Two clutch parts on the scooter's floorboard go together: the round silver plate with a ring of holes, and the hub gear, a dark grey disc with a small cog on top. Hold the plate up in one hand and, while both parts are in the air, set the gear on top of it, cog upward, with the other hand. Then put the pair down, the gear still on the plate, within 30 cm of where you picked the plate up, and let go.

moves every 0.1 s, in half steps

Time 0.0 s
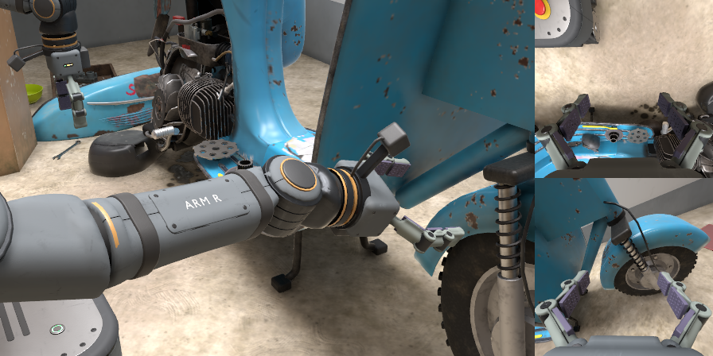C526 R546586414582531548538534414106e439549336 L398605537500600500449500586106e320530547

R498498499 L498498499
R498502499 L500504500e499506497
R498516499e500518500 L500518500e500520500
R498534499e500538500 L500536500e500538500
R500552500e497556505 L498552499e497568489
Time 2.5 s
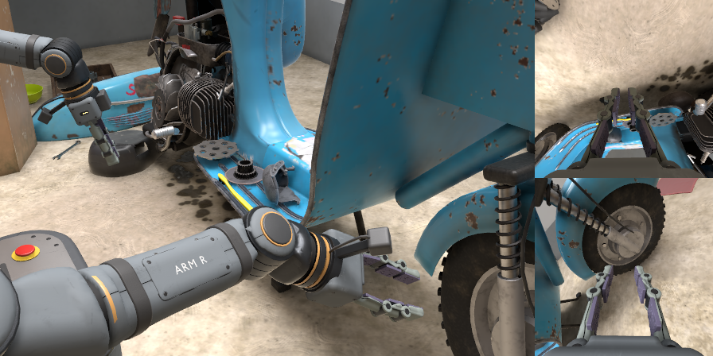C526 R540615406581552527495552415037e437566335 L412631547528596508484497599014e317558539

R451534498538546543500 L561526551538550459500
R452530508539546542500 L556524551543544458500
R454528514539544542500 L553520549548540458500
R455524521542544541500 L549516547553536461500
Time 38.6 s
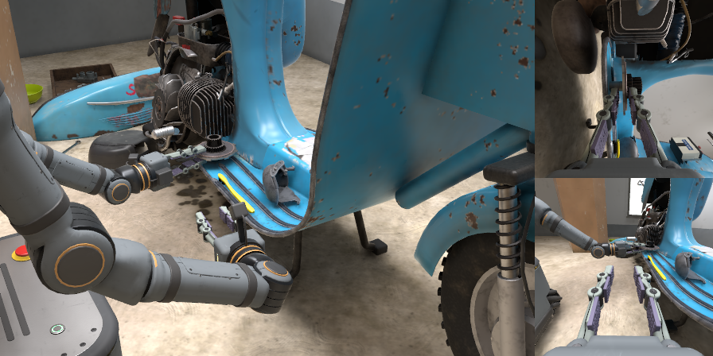C526 R471638492457500590590499543035e436596406 L454650585576498564499400499016e365597508

L498496499
L492496493
L484498487
L474498477
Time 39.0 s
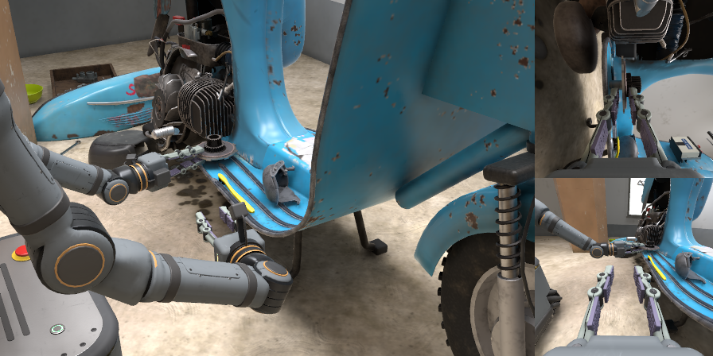C526 R471638492457500590590499543035e436596406 L452650584576498564499400499016e363597507

L466494470
L461486467
L461474467
L462452470
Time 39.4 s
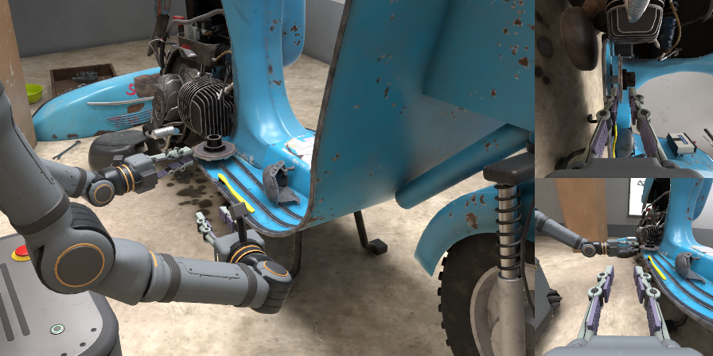C526 R471638492457500590590499543035e436596406 L445647578576499565499400499016e353598502

L462434470
L462418470
L464418469
L473432474
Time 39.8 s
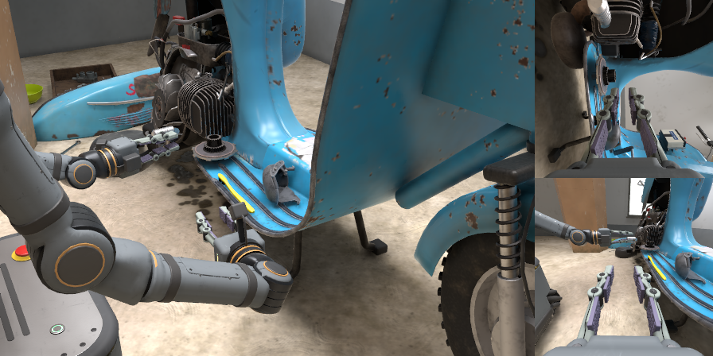C526 R471638492457500590590499543035e436596406 L438634573576499564499400499016e337596497

L483454482
L493476492
L497490496
hold
L498498499500500500500
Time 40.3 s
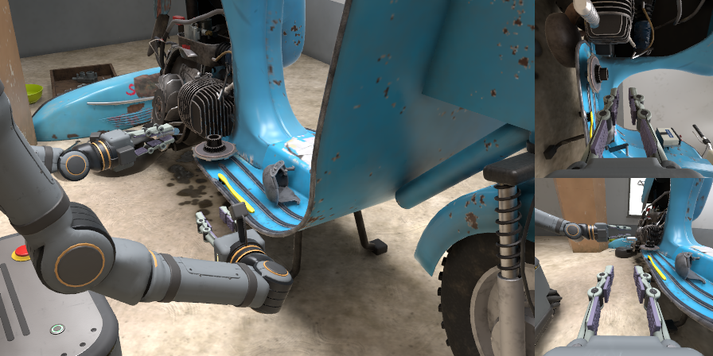C526 R471638492457500590590499543035e436596406 L437630571576498564499400499016e332594496

hold
hold
hold
hold
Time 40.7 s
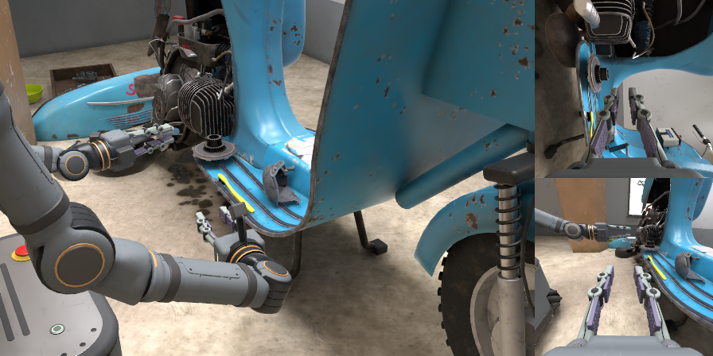C526 R471638492457500590590499543035e436596406 L437630571576499564499400499016e332594496

hold
hold
hold
hold
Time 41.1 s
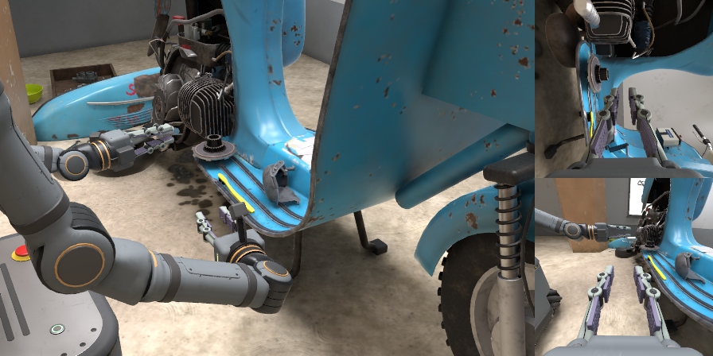C526 R471638492457500590590499543035e436596406 L437630571576498564499400499016e332594496

done
